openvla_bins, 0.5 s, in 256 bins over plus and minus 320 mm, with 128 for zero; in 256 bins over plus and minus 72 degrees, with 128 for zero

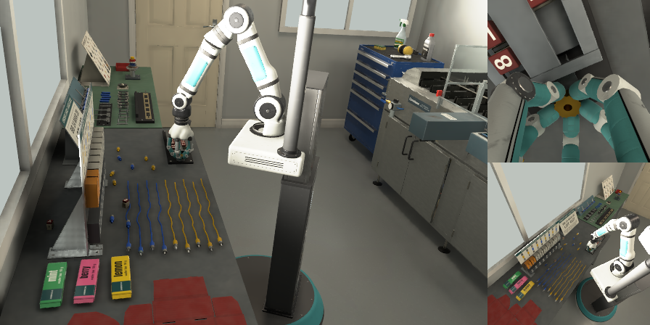R -274 -31 2016, -8 90 42, 41 42 -81, 21, tips 0 -20 145, 17 -8 145, 13 12 145, -8 16 145, -19 -3 145. Base. Camera 883, 8 -90 -42

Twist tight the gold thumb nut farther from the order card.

128 128 128 128 133 130 10 128 128 128 129 129 128 126 129 128 127 128 128 129 126 128 128 128 128
